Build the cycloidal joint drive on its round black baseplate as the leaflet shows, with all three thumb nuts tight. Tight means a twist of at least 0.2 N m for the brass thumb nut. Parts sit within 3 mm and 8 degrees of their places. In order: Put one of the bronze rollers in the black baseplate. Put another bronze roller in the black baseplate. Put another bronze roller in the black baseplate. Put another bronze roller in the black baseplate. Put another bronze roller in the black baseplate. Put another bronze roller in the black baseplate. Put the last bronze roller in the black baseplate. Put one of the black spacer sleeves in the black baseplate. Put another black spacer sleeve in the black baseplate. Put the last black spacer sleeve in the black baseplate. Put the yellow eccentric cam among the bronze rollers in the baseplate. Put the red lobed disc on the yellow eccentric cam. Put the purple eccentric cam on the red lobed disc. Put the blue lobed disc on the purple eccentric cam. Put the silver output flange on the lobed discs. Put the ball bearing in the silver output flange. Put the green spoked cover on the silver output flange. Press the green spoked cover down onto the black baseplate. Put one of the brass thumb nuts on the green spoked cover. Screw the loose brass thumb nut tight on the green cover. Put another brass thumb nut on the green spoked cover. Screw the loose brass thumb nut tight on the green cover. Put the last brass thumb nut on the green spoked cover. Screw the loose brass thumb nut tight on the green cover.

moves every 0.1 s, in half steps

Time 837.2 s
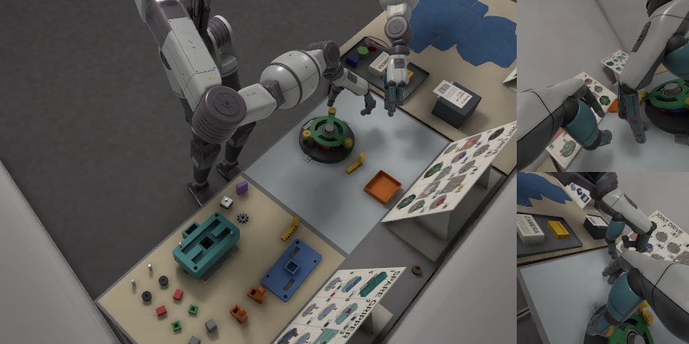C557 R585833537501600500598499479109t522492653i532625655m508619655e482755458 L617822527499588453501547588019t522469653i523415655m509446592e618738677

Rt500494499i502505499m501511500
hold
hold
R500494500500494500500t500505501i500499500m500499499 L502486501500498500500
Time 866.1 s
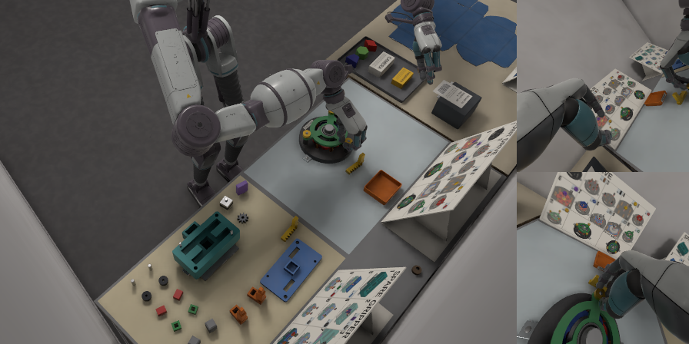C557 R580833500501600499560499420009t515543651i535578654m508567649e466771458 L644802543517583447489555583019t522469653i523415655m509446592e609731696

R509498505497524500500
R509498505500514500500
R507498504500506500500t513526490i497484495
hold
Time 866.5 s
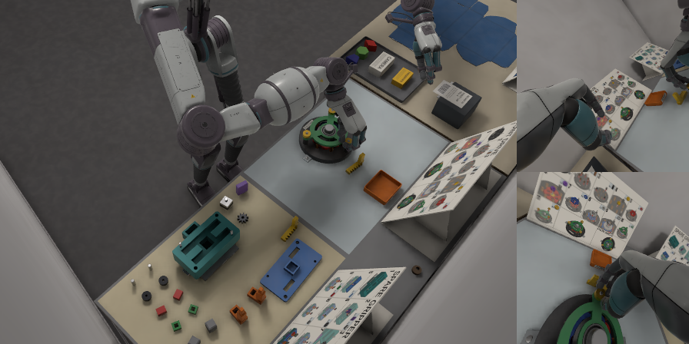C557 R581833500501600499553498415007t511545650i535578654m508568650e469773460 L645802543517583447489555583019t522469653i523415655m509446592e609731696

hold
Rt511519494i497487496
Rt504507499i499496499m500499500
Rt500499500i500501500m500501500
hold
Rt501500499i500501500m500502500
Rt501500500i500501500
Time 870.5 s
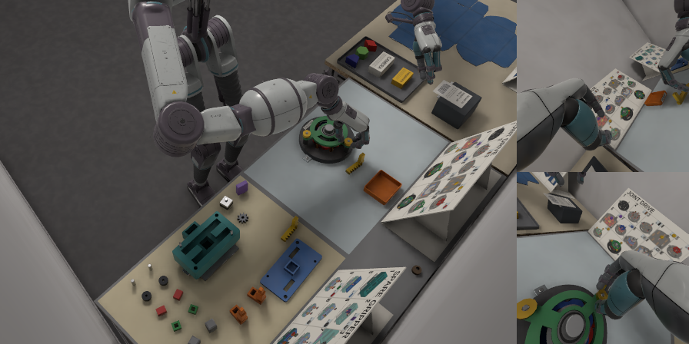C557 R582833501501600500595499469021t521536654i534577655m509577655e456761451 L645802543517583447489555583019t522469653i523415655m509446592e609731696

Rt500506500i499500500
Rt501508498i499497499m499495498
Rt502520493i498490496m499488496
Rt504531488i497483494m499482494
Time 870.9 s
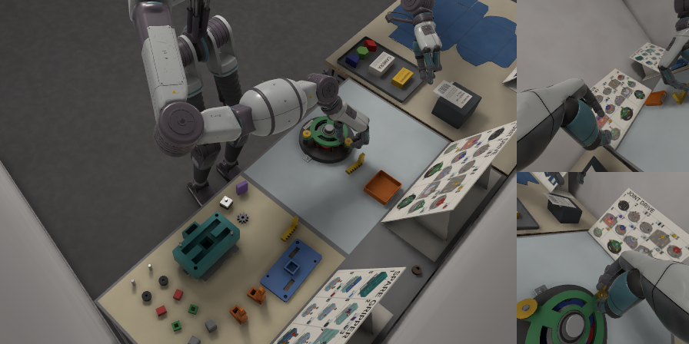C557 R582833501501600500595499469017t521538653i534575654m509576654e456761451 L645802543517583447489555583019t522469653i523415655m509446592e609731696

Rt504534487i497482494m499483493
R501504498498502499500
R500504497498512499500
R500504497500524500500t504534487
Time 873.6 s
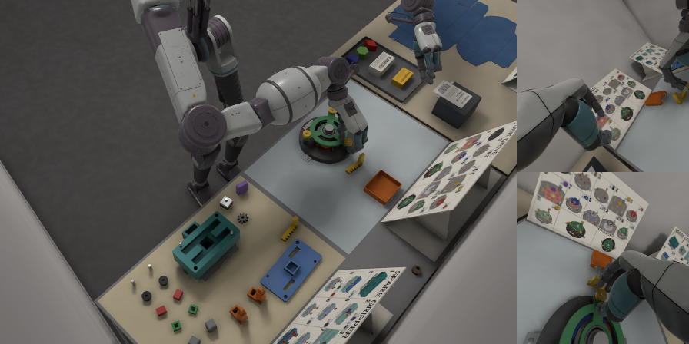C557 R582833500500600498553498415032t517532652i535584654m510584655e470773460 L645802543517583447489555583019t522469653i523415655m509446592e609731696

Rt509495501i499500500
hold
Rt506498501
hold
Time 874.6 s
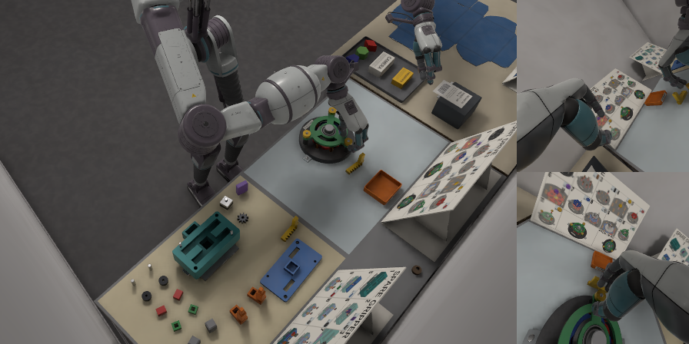C557 R582831501500600499556499417035t526529654i534584654m510585655e470772460 L645802543517583447489555583019t522469653i523415655m509446592e609731696

R488460537498464499500t496502499e482468477
R478470560501450498500e475474479
R475480576503442500500e474478481
R472490586502438501500t499500500e478482486
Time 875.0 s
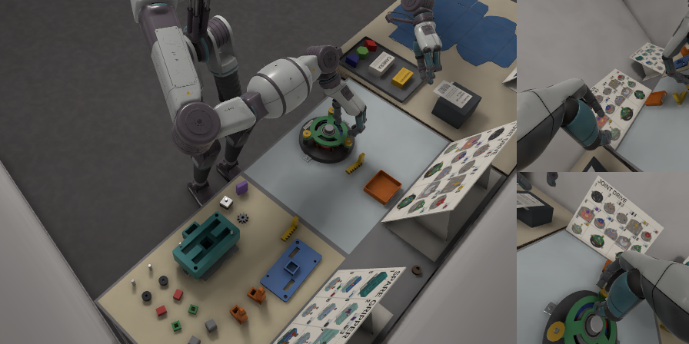C557 R578824512501600498580498440033t522531653i534584654m510585655e466766455 L645802543517583447489555583019t522469653i523415655m509446592e609731696

R471498591502438501500e482484487
R475502583503442500500e485486490
R479508569503450500500e489490491
R484516547503460500500e491496495
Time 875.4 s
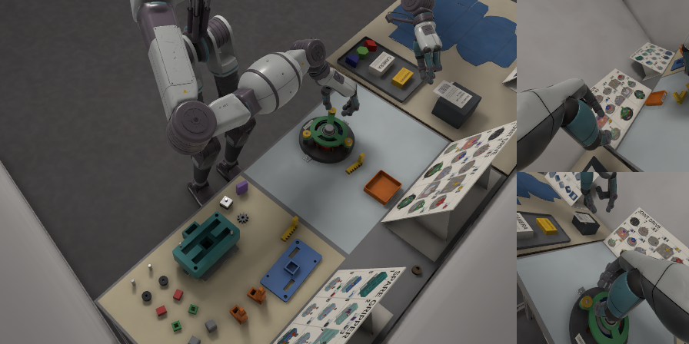C557 R573824529502600499597498476033t522531653i534584654m510585655e464763454 L645802543517583447489555583019t522469653i523415655m509446592e609731696

R490522531503470500500e490500497
R496514515503484500500
R498506506
hold
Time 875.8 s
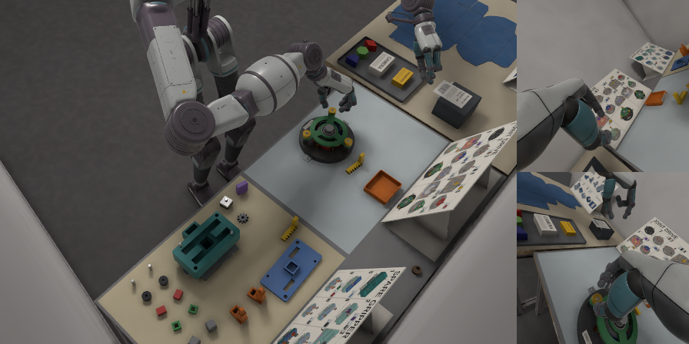C557 R571827533502600499599498490033t522531653i534584654m510585655e462763453 L645802543517583447489555583019t522469653i523415655m509446592e609731696

hold
R500508500
R500518500
R500524500
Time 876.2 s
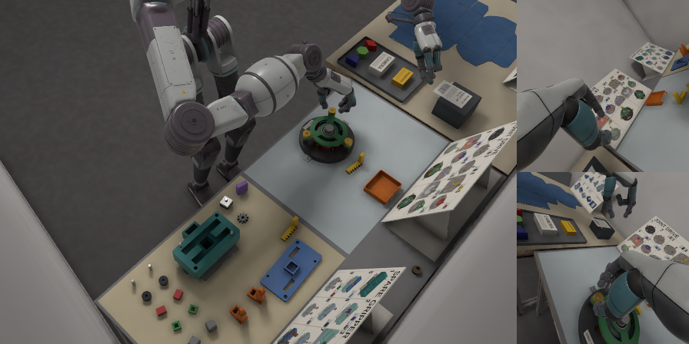C557 R571829533502600500599498490033t522531653i534584654m510585655e462764454 L645802543517583447489555583019t522469653i523415655m509446592e609731696

R501522498
R501518498
R500512500
R500506500
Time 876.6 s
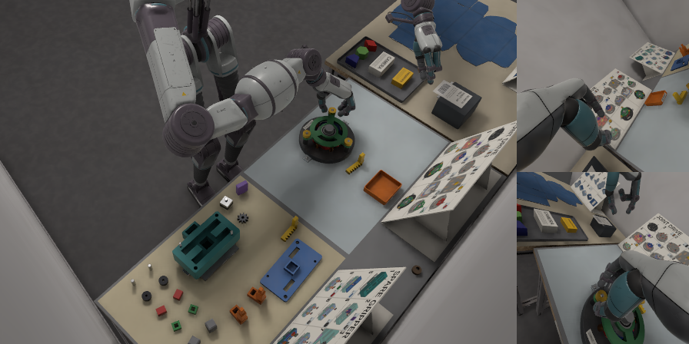C557 R572833533502600500599498490033t522531653i534584654m510585655e461766454 L645802543517583447489555583019t522469653i523415655m509446592e609731696

hold
hold
hold
Rt500504500i500498500m500495499
Rt500505500i500496500m500494499
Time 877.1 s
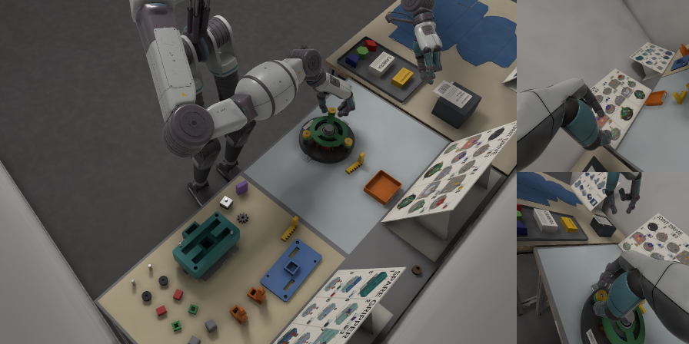C557 R572833533502600500599498490029t522533653i534583654m510582654e461767454 L645802543517583447489555583019t522469653i523415655m509446592e609731696

Rt500505500m500494500
Rt500504500i500496500m500495500
Rt500499500i500496500m500495500
Rm500495500
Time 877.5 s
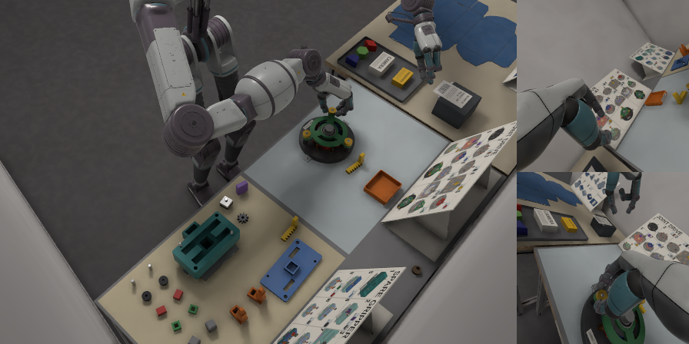C557 R571833533502600500599498490022t522534654i534577654m510576655e461767454 L645802543517583447489555583019t522469653i523415655m509446592e609731696

Ri500496500m499500500
Ri500496501
Ri500496501
Rt500503500i500500499m500499500
Rt501512497i499496498m500494498
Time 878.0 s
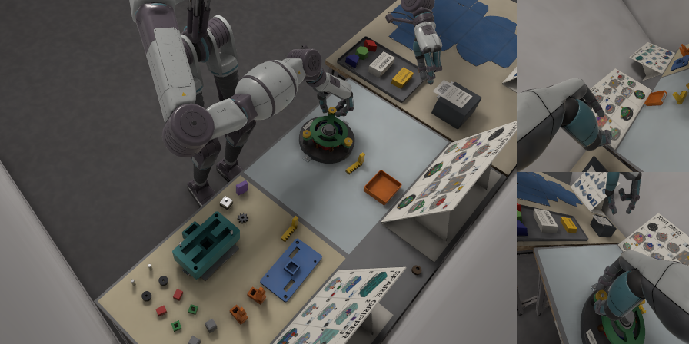C557 R572833533502600500599498490022t522534653i534575656m509576655e461767454 L645802543517583447489555583019t522469653i523415655m509446592e609731696

Rt501518495i499493497m500492497
R500500500500506500500t501518495i498491497m500492497
R500500500500516500500t501520494i498490497m499491496
R502500501500530500500t502523493i498488496m499489495e517522514
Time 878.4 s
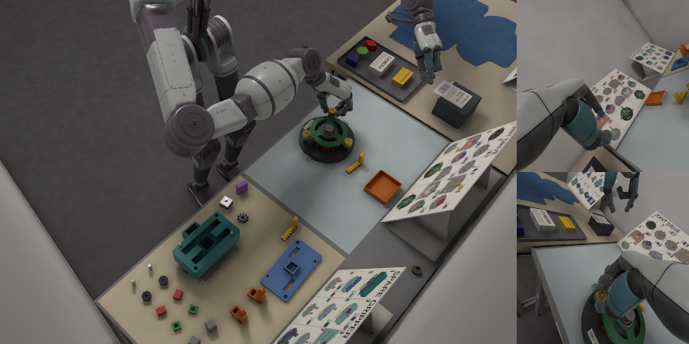C557 R571833533502600500599498485017t521537653i533575654m509575654e462768455 L645802543517583447489555583019t522469653i523415655m509446592e609731696

R500500500500546500500i498489496
R501500498499554502500t505525492i498488496m499487494
R500500497499558502500t507529490i498488496m499484493e540542536
R498500496499554502500t510532488i498488495m498481491
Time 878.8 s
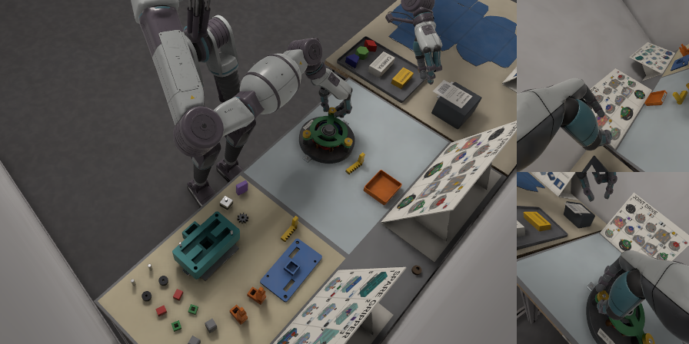C557 R572833534502600500590499456016t515538652i533571654m510577655e468776461 L645802544517583447489555583019t522469653i523415655m509446592e609731696

R498500496497546500500t514534487i498488495m497479490
R497500495497536503500t516533488i498489496m497480491
R496500492497528503500t518534488i498491497
R495502491497518503500t511532488i498493498m497478490
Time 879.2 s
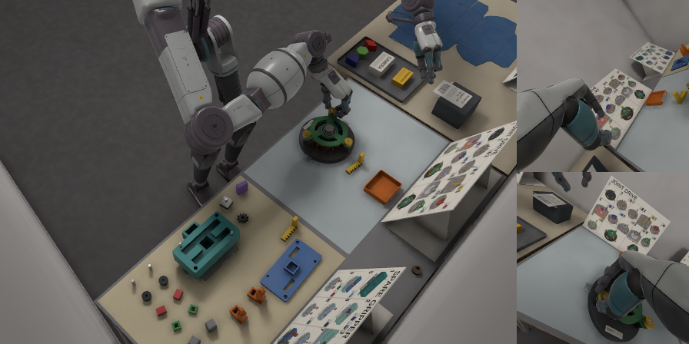C557 R572833534502600500573498432014t519539652i533567653m512579656e473782467 L645802544517583447489555583019t522469653i523415655m509446592e609731696

R495502491
Rt500529489i499491497m496475489
Rt494521491i499490496m497477490
Rt492512495i498486494
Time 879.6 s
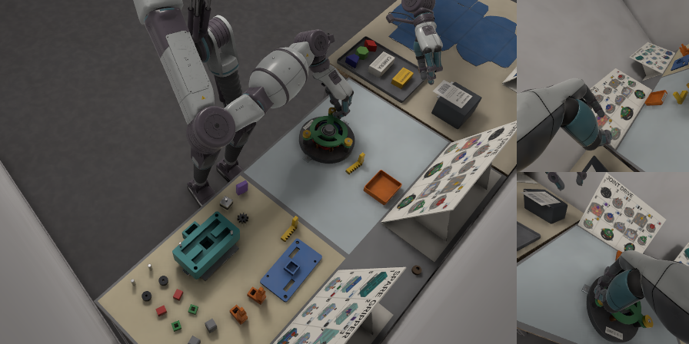C557 R573833533502600499570498429000t535560646i534570654m509573654e474783467 L645802543517583447489555583019t522469653i523415655m509446592e609731696

Rt491508497i497488495m499485493
R488504498t489494503i499498498m500496497
Rt489477507i500510500m501508500
Rt488471508i500512500m501512500
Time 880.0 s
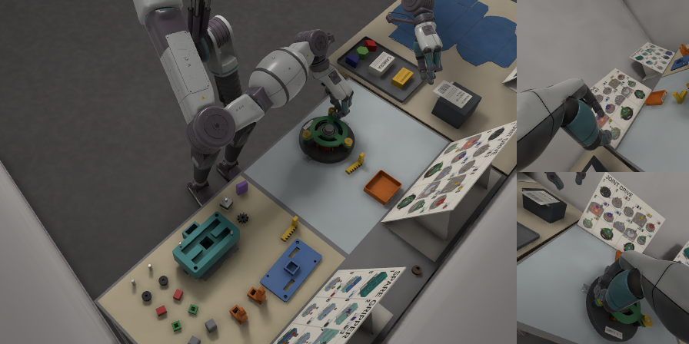C557 R573833533502600499570498429000t536560646i533575654m509575654e474783467 L645802543517583447489555583019t522469653i523415655m509446592e609731696

Rt486467508i500510500m500511500
R488508498500500503500t484464507m500506500
Rt483467505m500501500
Rt489487500
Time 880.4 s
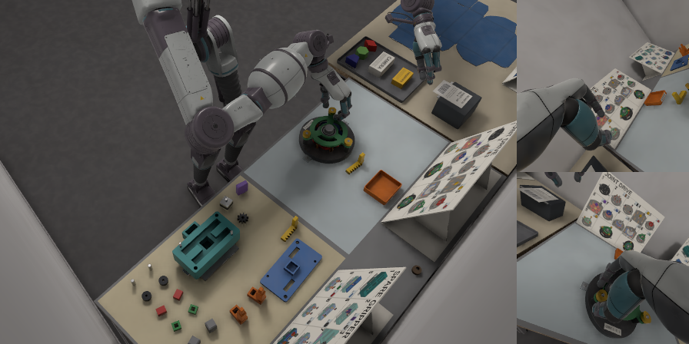C557 R571833533501600499569499428040t521524654i533584654m509585654e473783467 L644802543517583447489555583019t522469653i523415655m509446592e609731696

Rt499504499
Rt503510499
R500500503t504509500
hold
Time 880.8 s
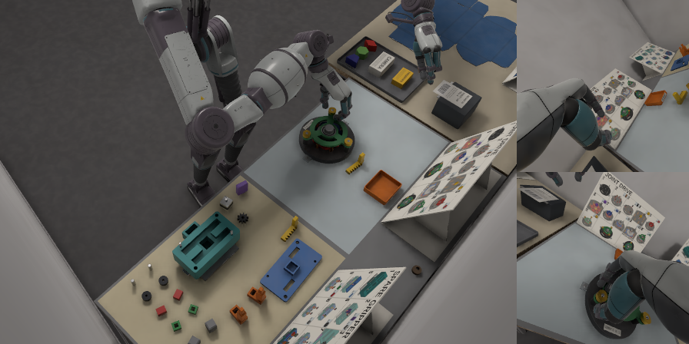C557 R572833533501600499570498428035t520529653i533585654m509585654e474783467 L645802543517583447489555583019t522469653i523415655m509446592e609731696

hold
R500496500e503492497
R500494500500496500500
R500496500500480500500
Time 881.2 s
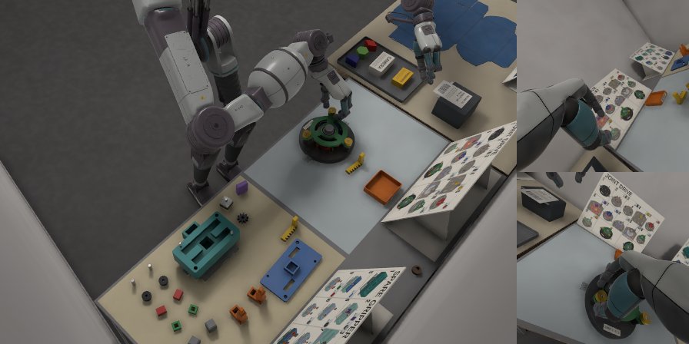C557 R572832533501600499570498429033t521531653i533585654m509585654e474782467 L645802543517583447489555583019t522469653i523415655m509446592e609731696

R500502500500458500500
R498500499500430500500e450444448
R498498499501408498500
R500498497503398500500e441412440
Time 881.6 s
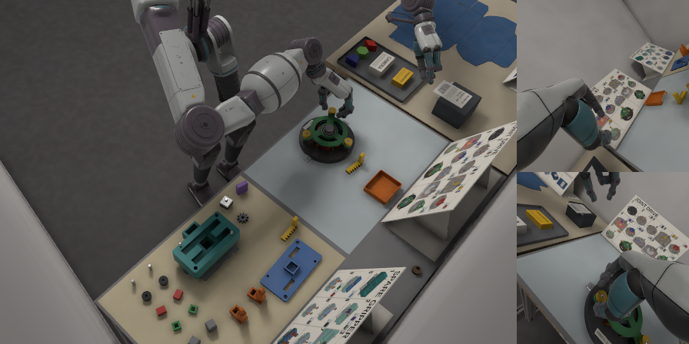C557 R572832533501600498595498467033t521531653i533585654m509585654e466772458 L645802543517583447489555583019t522469653i523415655m509446592e609731696

R498500499504398501500
R501496498506408500500e479402459
R501498498506418500500
R501496498504426498500
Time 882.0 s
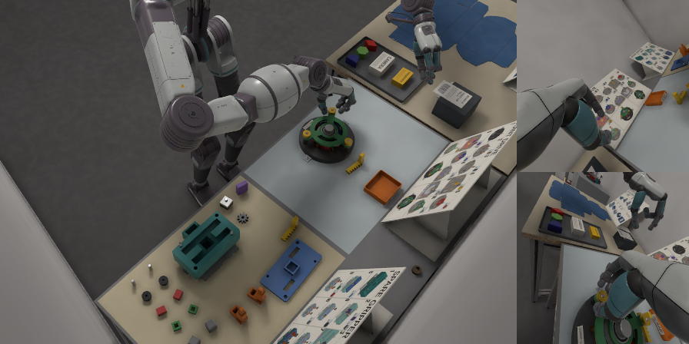C557 R571833533501600499596499527033t521531653i533585654m509585654e462752450 L645802543517583447489555583019t522469653i523415655m509446592e609731696

R501498498504438498500
R501498496504446501500e537420497
R501498496503448503500
R503498497502448501500
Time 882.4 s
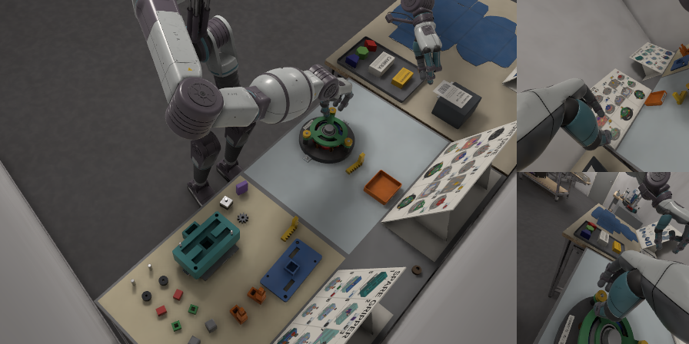C557 R571832533501600501572499569033t521531653i533585654m509585654e469737449 L645802543517583447489555583019t522469653i523415655m509446592e609731696

R503500500502448501500
R502500501503448500500e517534511
R500498500503454500500
R500500500502466501500
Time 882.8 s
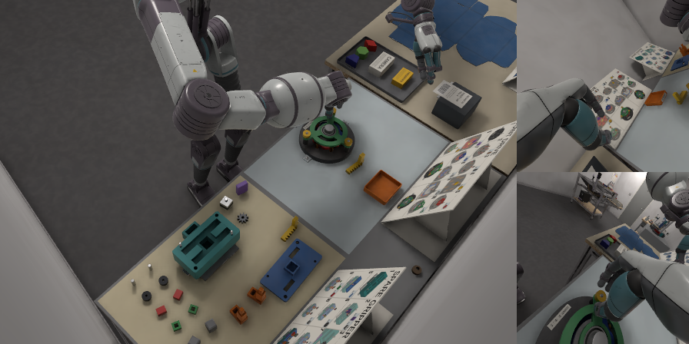C557 R572832533502600502543497590033t521531653i533585654m509585654e472742451 L645802543517583447489555583019t522469653i523415655m509446592e609731696

R500504500500482503500
R500508500
hold
R500504500
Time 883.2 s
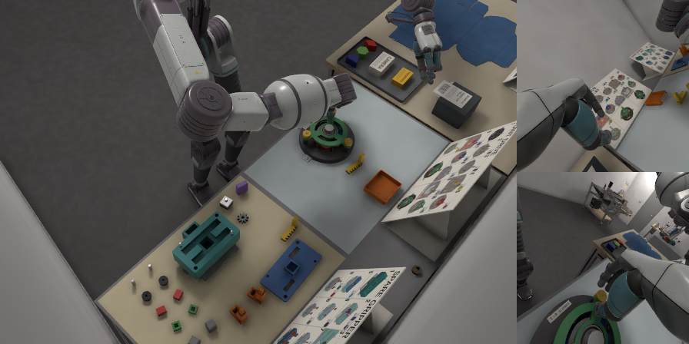C557 R571833533500600502536498593033t521531653i533585654m509585654e473744452 L645802543517583447489555583019t522469653i523415655m509446592e609731696

Rt500501500
hold
Ri500499500m500498500
Rt500505500i500495500m500495500
Rt500508500i500492500
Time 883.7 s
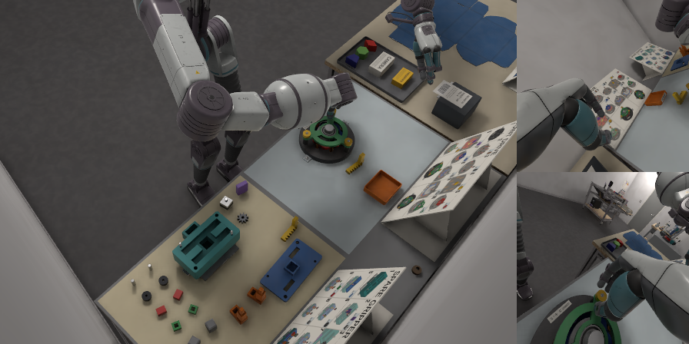C557 R571833533500600502536498593029t521532653i533582654m509581654e474744452 L645802543517583447489555583019t522469653i523415655m509446592e609731696

Rt500505500i500496500m500495500
Rt500505500i500495500m500495500
Rt500501500m500495500
Rt501506498i500498499m500499499
Rt501513496i499496498m500497498
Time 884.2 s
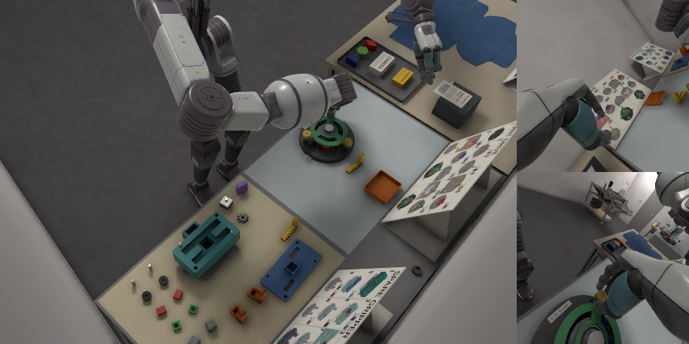C557 R571833533500600502536498593021t521535654i534576654m509576654e474744452 L645802543517583447489555583019t522469653i523415655m509446592e609731696

Rt502520494i499493498m499495497
Ri499493498
R502502501501504498500m499494498
R500502503501512498500i499492498m500494498
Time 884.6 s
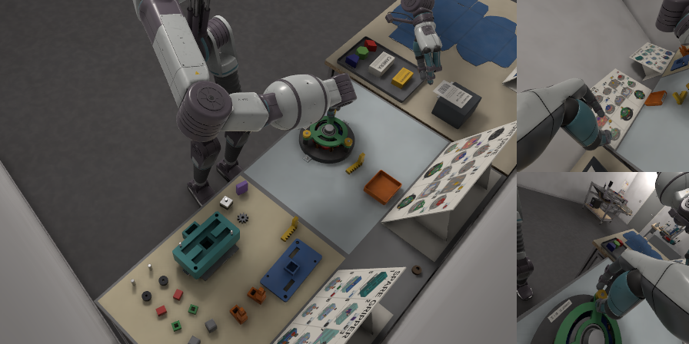C557 R571833533500600502537498593017t521538652i534576654m508575653e473744452 L645802543517583447489555583019t522469653i523415655m509446592e609731696

R500502503500524500500e491480492
R502504501500538500500
R502504501500550500500
R500504503501554498500
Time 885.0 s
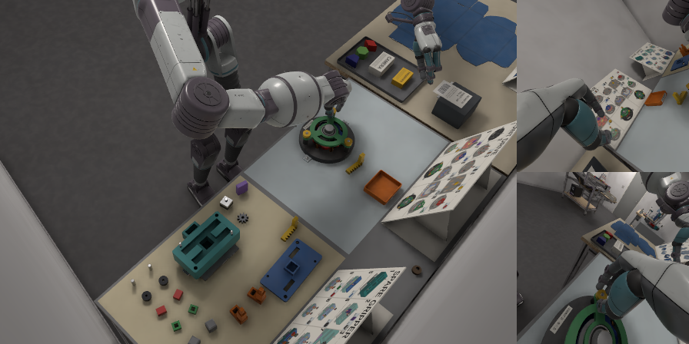C557 R571833533500600502554499584016t518538652i534576654m509575653e471738450 L645802543517583447489555583019t522469653i523415655m509446592e609731696

R500502503501554498500e475502492
R500502503501554498500t508517496
R502504501500554500500
R502502501498554499500t510517496
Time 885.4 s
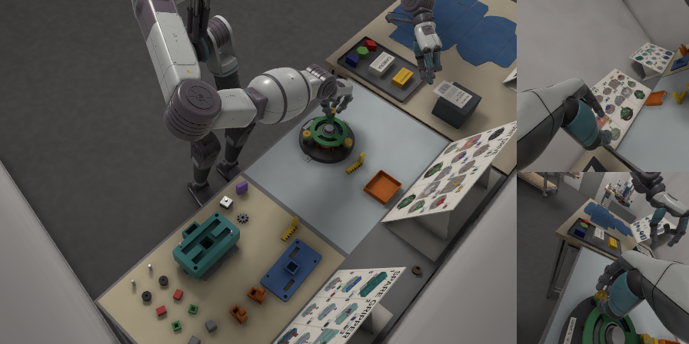C557 R571833533500600501584499554015t515539652i534574654m509575653e466741449 L645802543517583447489555583019t522469653i523415655m509446592e609731696

R503502503500556497500
R503502503500558497500t512516495i497493497
R502502501500558497500
R502502504498556499500t513517496
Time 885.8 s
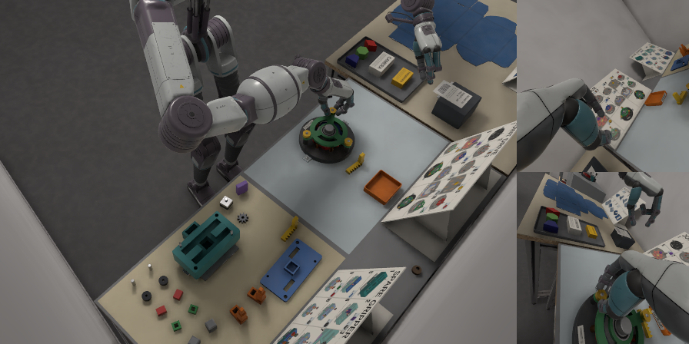C557 R571833532501600501598499518015t515539652i534576654m509574653e461757451 L645802543517583447489555583019t522469653i523415655m509446592e609731696

R502502504498554499500e508558522
R503500503498548499500
R502500501498540499500
R502502501498530499500t511518495
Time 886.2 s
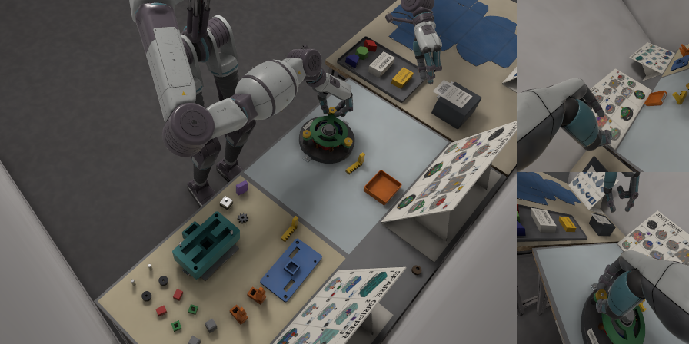C557 R571833533501600501599499488017t518538653i533576654m509575653e462767455 L645802543517583447489555583019t522469653i523415655m509446592e609731696

R503502503498520499500
R503502503498512499500
hold
hold
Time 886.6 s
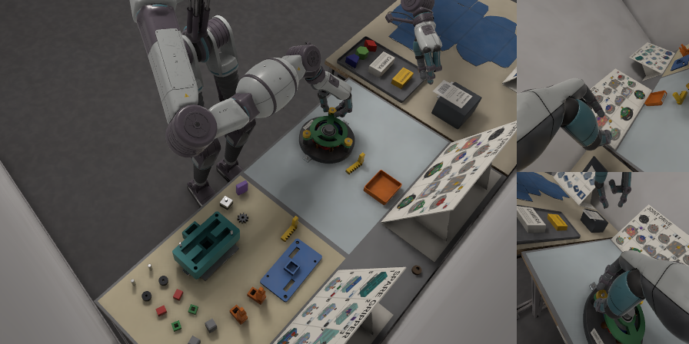C557 R571833533502600500597498476017t523538653i533575654m509575653e463770456 L645802543517583447489555583019t522469653i523415655m509446592e609731696

hold
R500500500500514500500t506527490i498488496m499491496e510506506
R500500500500528500500t506533488i498485495m499488495
R500500500500546500500t506534487i498484494m499487494
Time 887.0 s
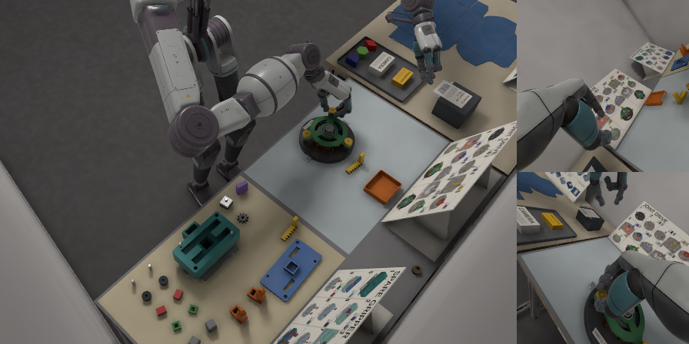C557 R571833533502600500595498470016t522539653i533575654m508575653e465771457 L645802543517583447489555583019t522469653i523415655m509446592e609731696

R501500498499556502500e540542536
R503500500499554502500t509533487i497484494
R503500497497544500500
R501500496497534500500
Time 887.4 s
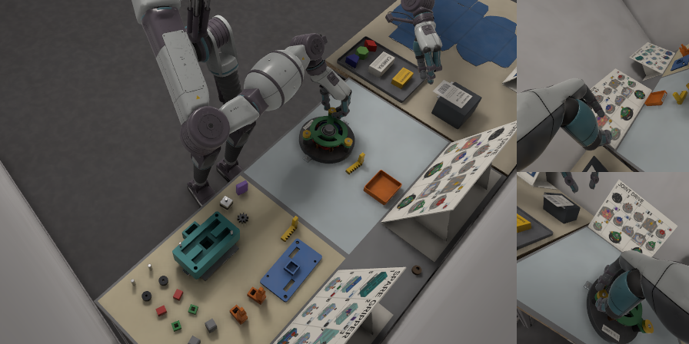C557 R571833534501600500578499437014t521540653i534573653m508576653e471780464 L645802544517583447489555583019t522469653i523415655m509446592e609731696

R500500494497526500500t509532487m500485493e521512518
R500500494
hold
hold
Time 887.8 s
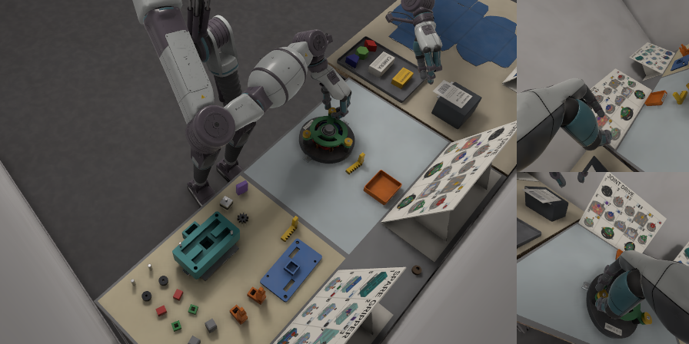C557 R571833534501600499571498429014t520540652i534572653m508577654e474781467 L645802543517583447489555583019t522469653i523415655m509446592e609731696

R498500493500504500500t505517495i498493498m500491497
Rt500499500i500499500m500499500
Ri500501500m500501500
hold
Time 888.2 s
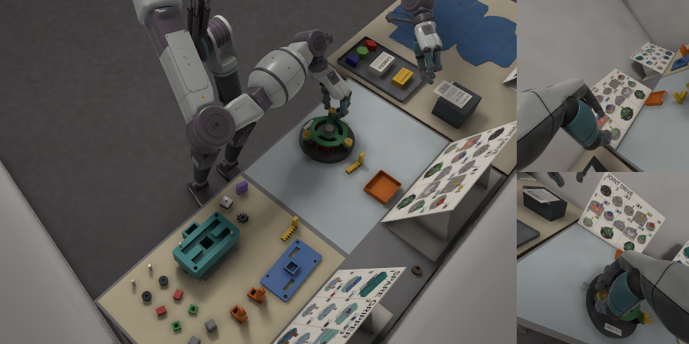C557 R572833534501600499570498429018t520537653i535573654m508578654e474781467 L645802543517583447489555583019t522469653i523415655m509446592e609731696

Rt501501500i499501500m500501500
Rt500500499m500501500
Rt500497499i500504499m500505500
Rt500494500i499509500m500506500
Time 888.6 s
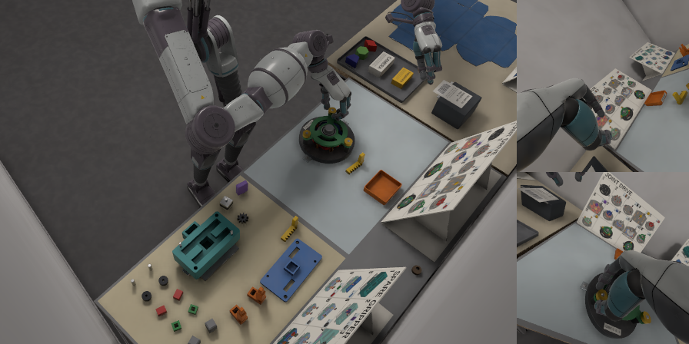C557 R571833533501600499570498428024t520535652i535577653m508581654e474781467 L645802543517583447489555583019t522469653i523415655m509446592e609731696

Rt501494500i499510500m501505500
Rt501497501i499506501m501503501
Rm501502501
Rm501502501
Rt500501500i500499500
hold
Rm500502501
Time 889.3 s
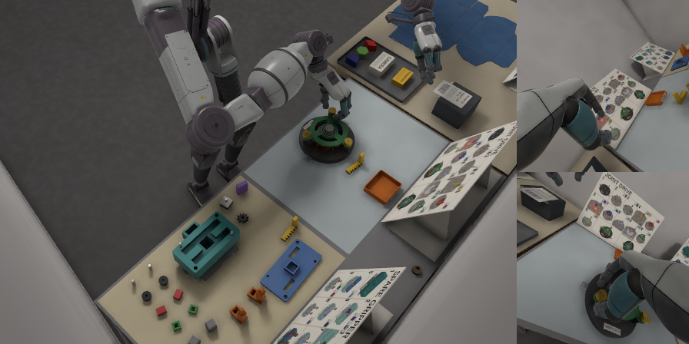C557 R571833533501600499570498428033t521531653i534585654m509585654e474781467 L645802543517583447489555583019t522469653i523415655m509446592e609731696

R500492500t500497500i500504501m500506501
R500476500500498500500i500504500m500507500
R500456497i500503500m500503500
R496438492498496499500m500499500e504468483
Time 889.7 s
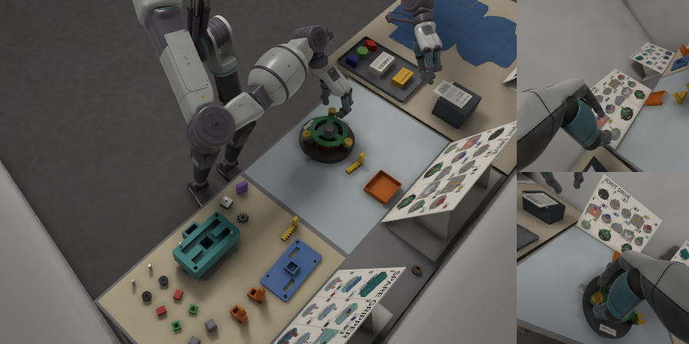C557 R571827533501600499570498429041t521528653i534588654m509590655e475780466 L645802543517583447489555583019t522469653i523415655m509446592e609731696

R491424479498496499500e496456473
R484414463498494499500e480448465
R477414444497494497500e456446456
R468424426497494497500e435444450
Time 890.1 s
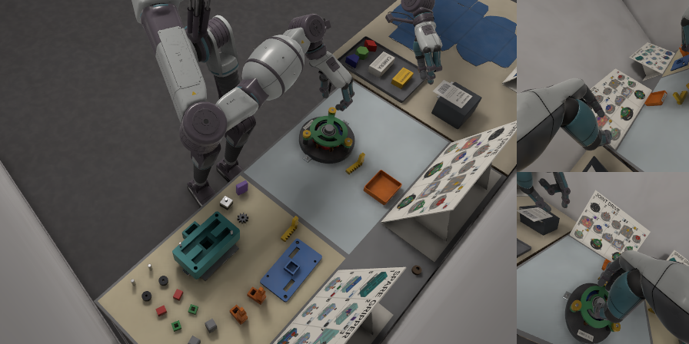C557 R568811526503600497573496432040t521528653i534588654m509589655e470770459 L645802543517583447489555583019t522469653i523415655m509446592e609731696

R461440413498494499500e413448448
R456452403498494499500e396452449
R454466399498494499500e385458456
R454474396498494496500e378462465
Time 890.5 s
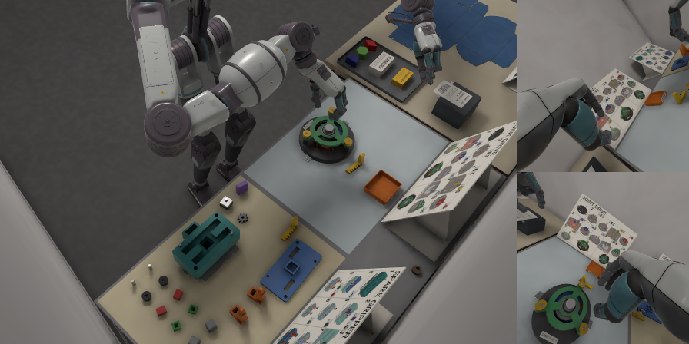C557 R558800503505600495576493436040t521528653i534588654m509589655e450759449 L645802543517583447489555583019t522469653i523415655m509446592e609731696

R454484393498494496500e374464473
R454490393498492496500e374468483
R454492393497492497500e377470491
R454496393497494497500e381470499
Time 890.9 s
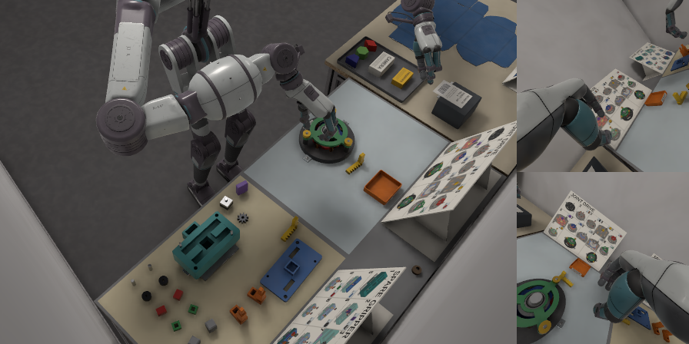C557 R549798481507600494579490440040t521528653i534588654m509589655e424752445 L645802543517583447489555583019t522469653i523415655m509446592e609731696

R454500393498494496500e387472504
R454502393500494497500e391472508
R452502392498494496500e400474513
R454496391498494496500e408472517
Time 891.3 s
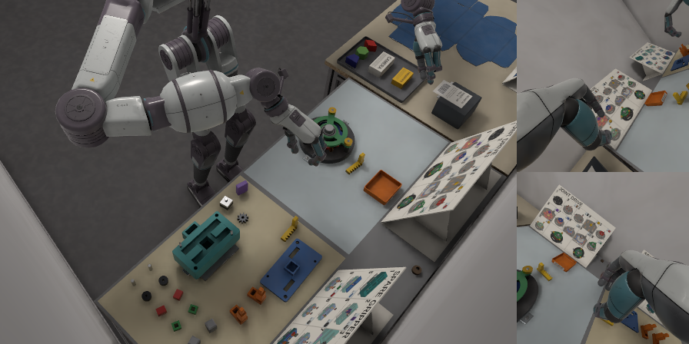C557 R539798459510599493582488444040t521528653i534588654m509589655e402746447 L645802543517583447489555583019t522469653i523415655m509446592e609731696

R454500399498494496500e419474518
R458500407498496496500
R465500421498496496500
R472502434500496497500
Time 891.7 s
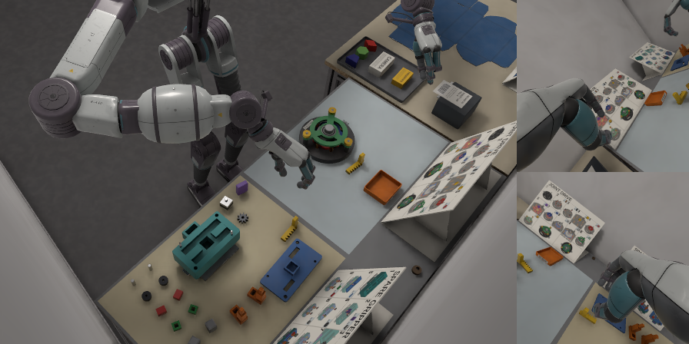C557 R532798442512599492583486447040t521528653i534588654m509589655e387742450 L645802543517583447489555583019t522469653i523415655m509446592e609731696

R483500455
R492500478
hold
hold
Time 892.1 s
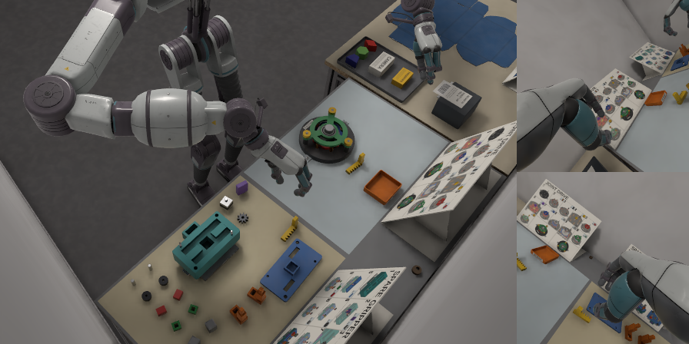C557 R529798436513599493584485448040t521528653i534588654m509589655e384741451 L645802543517583447489555583019t522469653i523415655m509446592e609731696

hold
hold
hold
hold
